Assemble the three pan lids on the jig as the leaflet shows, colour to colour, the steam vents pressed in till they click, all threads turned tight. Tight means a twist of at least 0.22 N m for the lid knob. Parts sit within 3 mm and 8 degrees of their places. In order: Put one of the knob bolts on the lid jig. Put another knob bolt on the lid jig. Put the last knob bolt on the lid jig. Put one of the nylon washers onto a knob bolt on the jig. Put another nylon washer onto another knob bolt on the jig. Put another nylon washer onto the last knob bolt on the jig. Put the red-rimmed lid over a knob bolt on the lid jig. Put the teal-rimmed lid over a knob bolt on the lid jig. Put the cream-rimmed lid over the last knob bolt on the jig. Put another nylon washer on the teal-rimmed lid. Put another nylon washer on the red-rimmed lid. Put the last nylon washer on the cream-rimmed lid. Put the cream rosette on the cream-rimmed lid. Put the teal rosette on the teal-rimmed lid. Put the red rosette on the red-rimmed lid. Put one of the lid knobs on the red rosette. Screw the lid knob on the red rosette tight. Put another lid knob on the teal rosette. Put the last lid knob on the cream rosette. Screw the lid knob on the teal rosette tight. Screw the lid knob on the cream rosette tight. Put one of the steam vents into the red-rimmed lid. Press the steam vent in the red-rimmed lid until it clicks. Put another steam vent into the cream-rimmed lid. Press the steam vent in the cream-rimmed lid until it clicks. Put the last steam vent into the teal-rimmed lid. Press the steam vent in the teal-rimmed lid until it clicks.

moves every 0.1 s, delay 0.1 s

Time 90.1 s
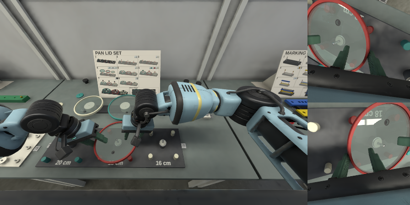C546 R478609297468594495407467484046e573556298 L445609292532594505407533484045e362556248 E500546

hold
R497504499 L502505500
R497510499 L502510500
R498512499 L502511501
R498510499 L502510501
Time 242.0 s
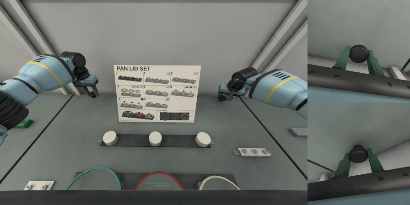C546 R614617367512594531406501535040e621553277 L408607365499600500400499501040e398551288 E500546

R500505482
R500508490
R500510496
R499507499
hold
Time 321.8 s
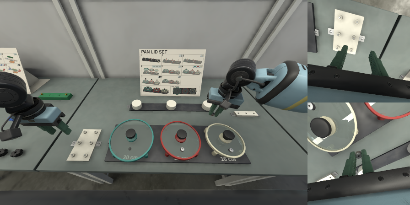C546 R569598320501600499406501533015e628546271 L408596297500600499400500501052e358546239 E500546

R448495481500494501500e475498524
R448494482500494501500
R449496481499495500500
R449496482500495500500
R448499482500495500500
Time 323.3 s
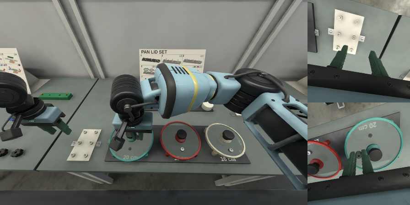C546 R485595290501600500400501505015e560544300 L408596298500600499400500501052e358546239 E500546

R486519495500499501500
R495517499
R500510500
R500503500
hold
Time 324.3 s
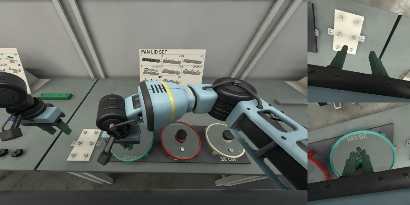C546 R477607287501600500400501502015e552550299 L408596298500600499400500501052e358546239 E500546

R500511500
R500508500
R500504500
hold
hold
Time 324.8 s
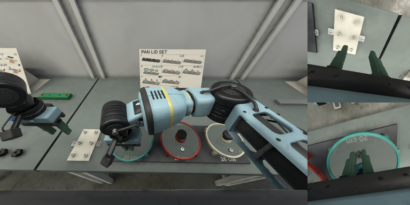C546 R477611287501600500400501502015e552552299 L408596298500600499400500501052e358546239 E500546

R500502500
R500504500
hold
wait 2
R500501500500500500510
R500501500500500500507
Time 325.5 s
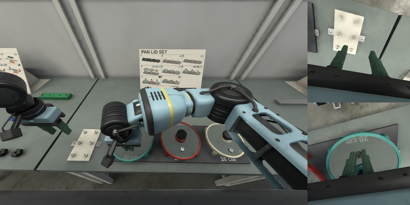C546 R477612287501600500400501502015e552553298 L408596298500600499400500501052e358546239 E500546

hold
hold
R500496500
R500490500
R500490500
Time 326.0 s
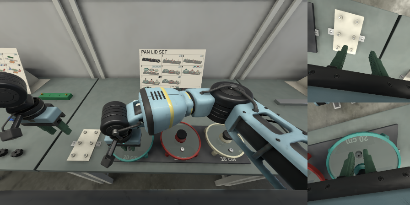C546 R477611287501600500400501502022e552553298 L408596298500600499400500501052e358546239 E500546

R500495500
hold
hold
R500500500500500499486
hold
hold
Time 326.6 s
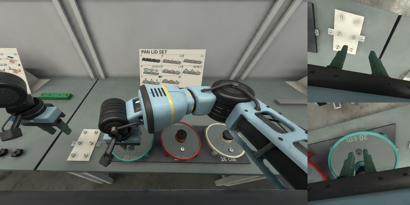C546 R477609287501600500400501502018e552551299 L408596298500600499400500501052e358546239 E500546

hold
hold
R500503500
R500505500
R500504500
hold
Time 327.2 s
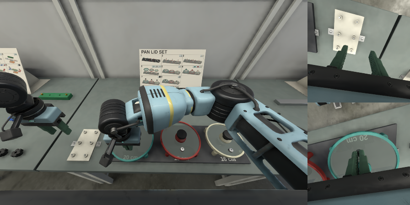C546 R477610287501600500400501502005e552552299 L408596298500600499400500501052e358546239 E500546

hold
R500505500
R500507500
R500510500
R500511500500500500500
R500511500
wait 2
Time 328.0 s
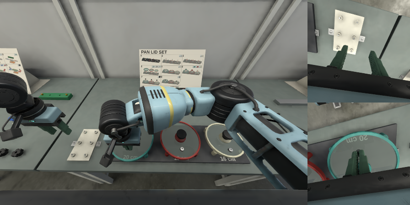C546 R477610287501600501400501502005e552552299 L408596298500600499400500501052e358546240 E500546

R500504500
R500496500
R500483500
R502471500500500500540
R514467501500500500540
R528469502500500500540
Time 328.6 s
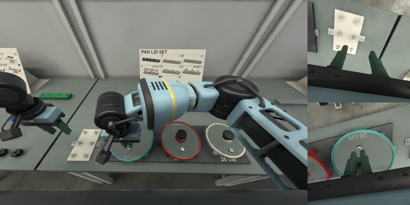C546 R478602287501600500400501502017e553548299 L408596298500600499400500501052e358546239 E500546

R541475504
R549483505
R553488505
R554490505e555493493
R554491505e555495489
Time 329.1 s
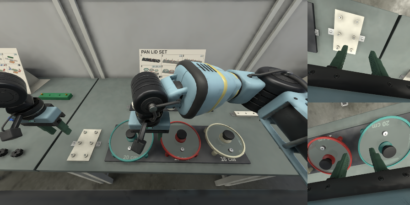C546 R502591289501600501400501502050e575542299 L408596297500600499400500501052e358546239 E500546

R554492505e554497484
R554494505e553498480
R554496505e555499475
R554498504
R554498505
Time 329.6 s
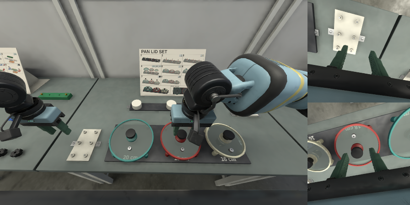C546 R532587291500600501400500502050e605540289 L408595297500600499400500501052e358546239 E500546

R555500505
R555500505
R554501505
R554502505
R554503505e530500455
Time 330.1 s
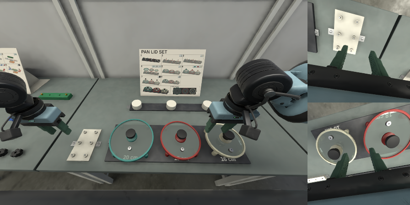C546 R561587294500600500400500502050e630543268 L408596297500600499400500501052e358546239 E500546

R553502505e527500455
R550502505e520500460
R544502504
R532501503
R521501502
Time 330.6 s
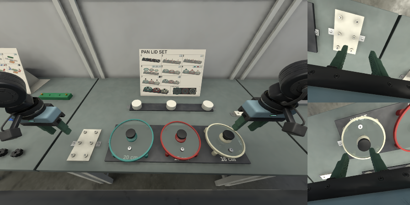C546 R587588296500600500400500502050e643543246 L408595298500600499400500501052e358546239 E500546

R510500501
R503500500
hold
hold
hold
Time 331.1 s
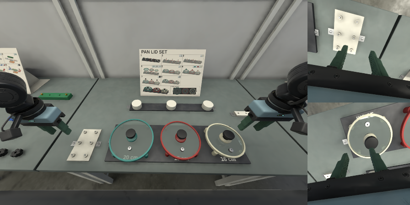C546 R591588297501600500400501502050e644543242 L408596297500600499400500501052e358546239 E500546

hold
hold
hold
hold
hold
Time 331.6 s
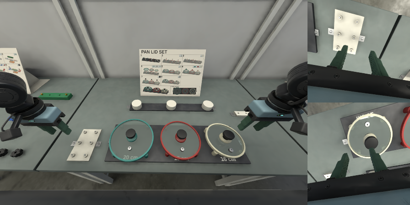C546 R591588297501600500400501502050e644543242 L408596297500600499400500501052e358546239 E500546

done
